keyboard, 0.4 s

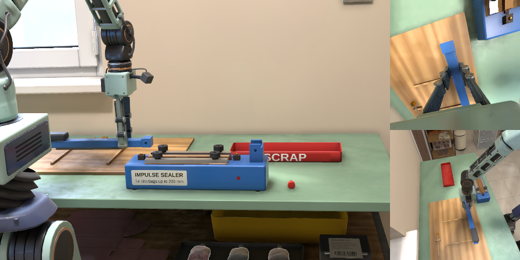R -209 420 1697, -1 100 -1, -18 -1 -98, 27. Base. Camera 504, -1 23 97, 100 5 0

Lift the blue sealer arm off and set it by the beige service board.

> a10 f30 w6 x17
